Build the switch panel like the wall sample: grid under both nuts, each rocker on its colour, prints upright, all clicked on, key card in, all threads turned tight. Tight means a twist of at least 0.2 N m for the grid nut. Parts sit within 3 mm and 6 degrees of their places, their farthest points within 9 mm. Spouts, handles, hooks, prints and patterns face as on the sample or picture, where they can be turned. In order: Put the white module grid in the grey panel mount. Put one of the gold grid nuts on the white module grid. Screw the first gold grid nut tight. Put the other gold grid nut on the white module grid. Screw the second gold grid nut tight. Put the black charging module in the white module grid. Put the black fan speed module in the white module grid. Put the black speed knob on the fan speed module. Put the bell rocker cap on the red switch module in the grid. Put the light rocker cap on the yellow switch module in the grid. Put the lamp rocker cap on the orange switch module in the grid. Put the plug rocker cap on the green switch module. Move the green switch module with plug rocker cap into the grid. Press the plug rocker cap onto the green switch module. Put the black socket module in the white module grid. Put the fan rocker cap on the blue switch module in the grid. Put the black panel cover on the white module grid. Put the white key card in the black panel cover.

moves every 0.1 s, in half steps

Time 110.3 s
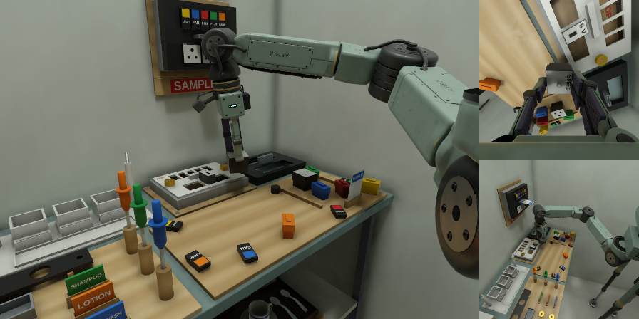C519 R499555426512599510470494595044e576510392

R438502553506424503500
R462506534505452501500
R482510517503476501500
hold
R499504503
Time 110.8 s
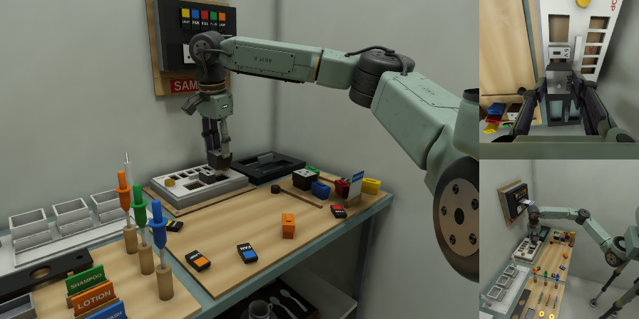C519 R490557433506599516436491576044e570512393

hold
R500500500
hold
hold
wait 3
R500506500500502500500
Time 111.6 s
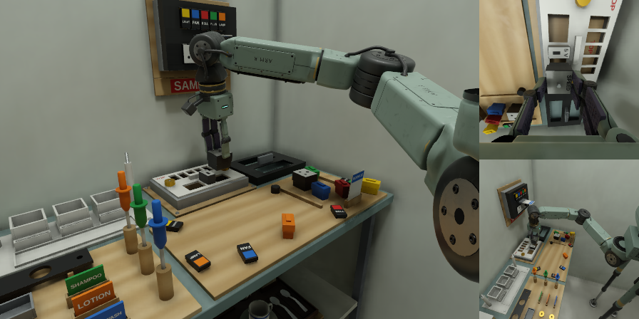C519 R489557433505599516436491576044e570512393

R500514500
R498526501496502498500
R498534504492502495500
R498528504491500493500
R497518502
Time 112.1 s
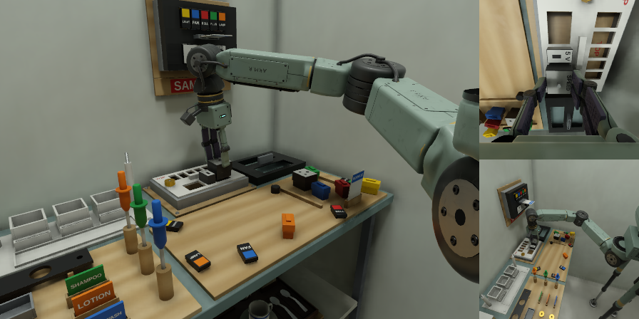C519 R489564434509599511437497577044e567515394

R498512501498500497500
R499510503498500497500
R498508501
R498506501
R500504500
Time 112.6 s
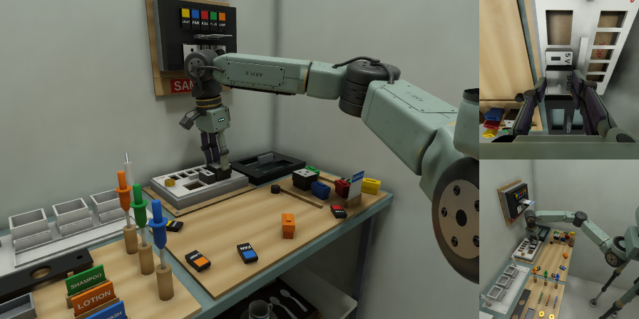C519 R489566434511599510437499577044e565516394

hold
hold
hold
R500504500
R500510500
R500516500
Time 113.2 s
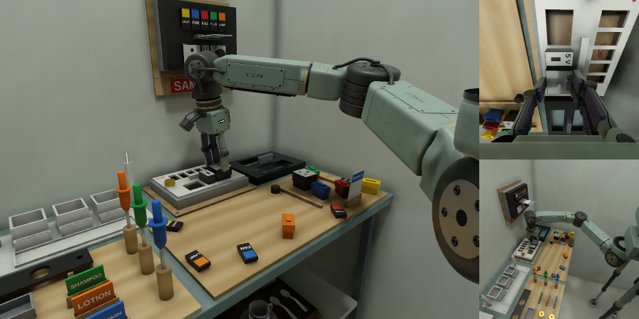C519 R489567434511599510437499577044e565517394

R500516500497500499500
R500520500
R500526500
R501532502497500499500
R501536502
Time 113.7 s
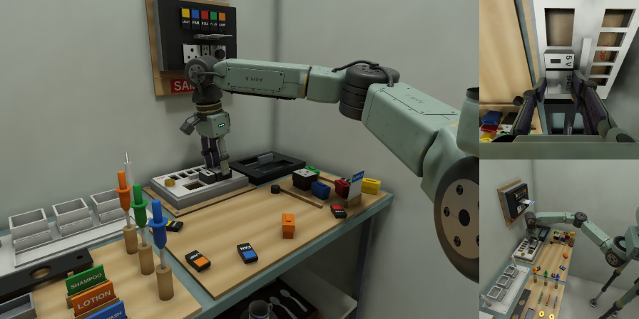C519 R489569434511599509437500577044e565518395

R501538502
hold
hold
R501528502
R500518500498500501500
R500510500
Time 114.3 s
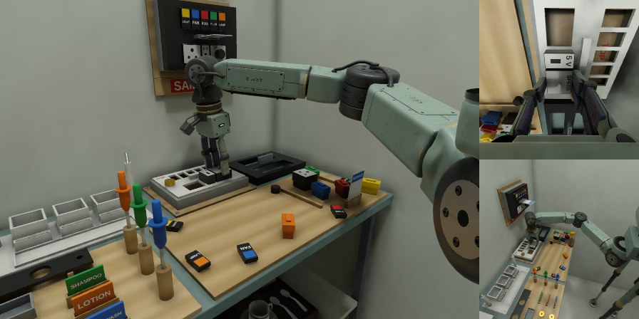C519 R489569434511599509437500577044e565518394

R500504500500500500500
R500500500
R500498500500500500510
R500498500500500500506
hold
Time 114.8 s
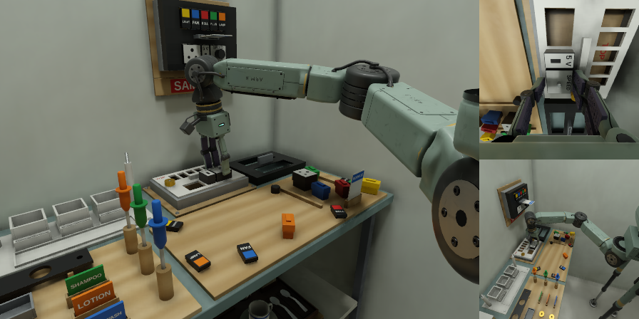C519 R489569434511599509437500577050e565518394

hold
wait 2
R500486500
R504474500
R520468495502500499500
R543470491502500496486
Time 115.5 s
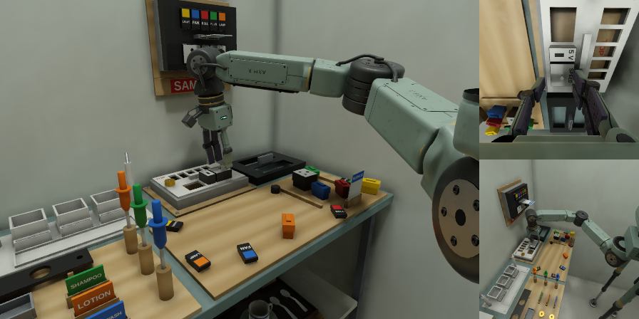C519 R492564434511599510437500577050e567515394

R573482485504500495500
R597494480504498495500
R610510477503498494500
R607522477503500494500e597508480
R595542479503500494500e588522481
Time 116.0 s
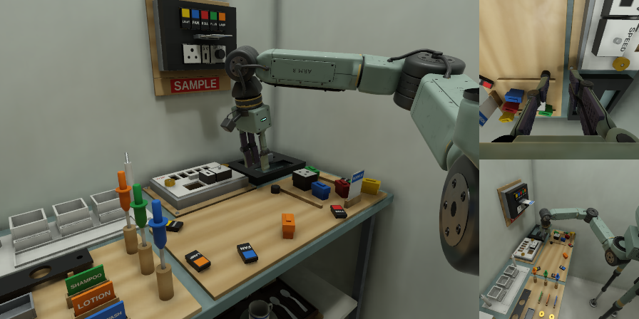C519 R518565428516598515436499577036e590513390

R574554484503498494500
R543546491
R519530496
R504512500
R502504499
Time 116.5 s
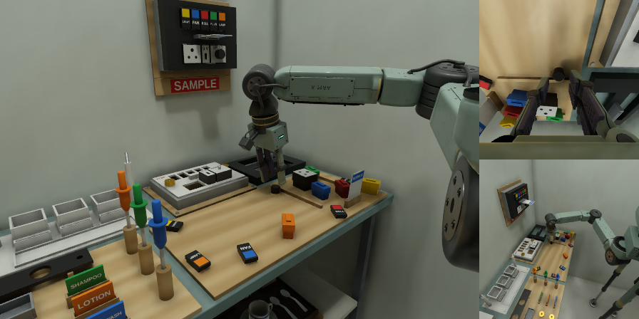C519 R526574426518597516435500576036e600517387

hold
R500500500
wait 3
R500510500500502500500
R500522500500504500500
R500528500
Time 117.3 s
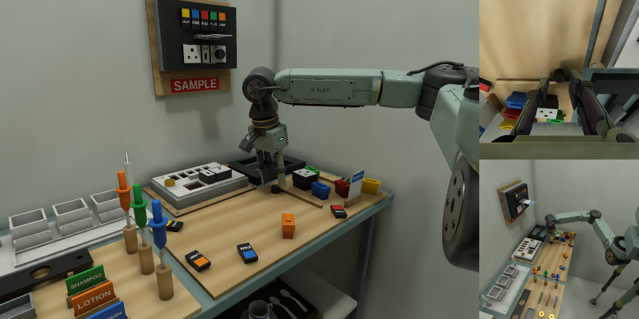C519 R526576426519597515436500577036e600518388

R500524500
R500514500
hold
hold
R500500500500500500479
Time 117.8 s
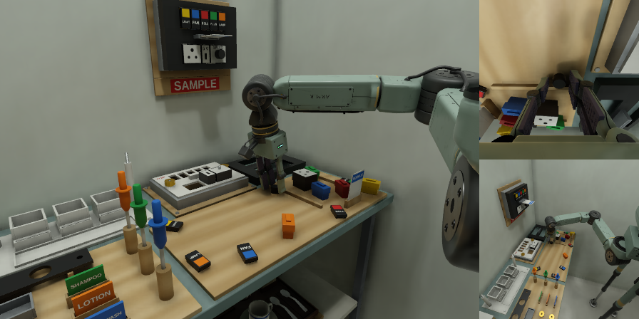C519 R526579426519597515437500577036e600520388

hold
hold
hold
hold
hold
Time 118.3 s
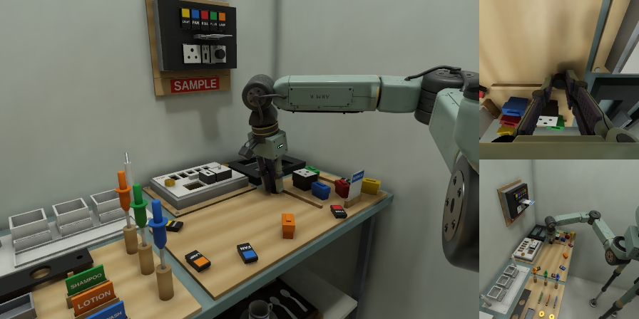C519 R526579426519597515437500577023e600520388

hold
hold
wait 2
R497488502
R490474503
R471450506
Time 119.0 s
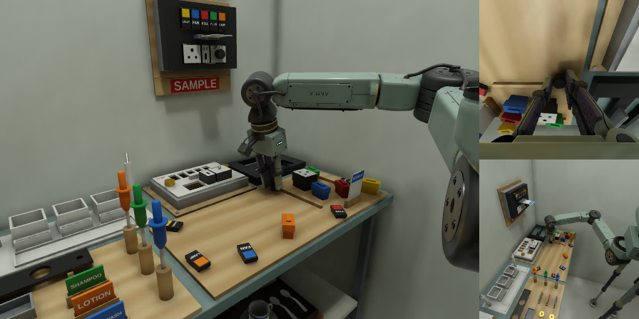C519 R525577427519597515437500577023e599519388

R448432510
R421430516
R404440519
R394462521502498499500
R396486520
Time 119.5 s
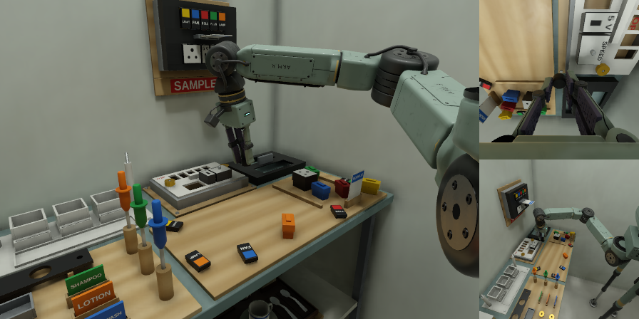C519 R503561431519597515436501577023e576511392

R413498518
R434500513501498502500
R463506508
R486510504
R497508502
